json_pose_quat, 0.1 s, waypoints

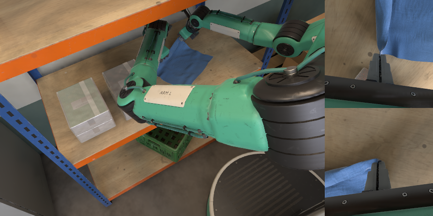R 831 -36 655, 55 10 -83, 31 -94 10, 2. L 738 168 675, 25 3 -97, -92 -29 -25, 1. Camera 5 480 1412, 54 -23 -81, -49 -87 -7
{"right": {"position": [0.831, -0.036, 0.655], "rotation": [0.000, -0.942, -0.166, -0.293], "gripper": 0.002}, "left": {"position": [0.738, 0.168, 0.675], "rotation": [0.087, -0.798, 0.589, -0.092], "gripper": 0.001}}

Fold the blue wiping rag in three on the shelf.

{"right": {"position": [0.822, -0.041, 0.657], "rotation": [-0.006, -0.943, -0.149, -0.298], "gripper": 0.000}, "left": {"position": [0.725, 0.169, 0.679], "rotation": [0.093, -0.789, 0.599, -0.102], "gripper": 0.000}}
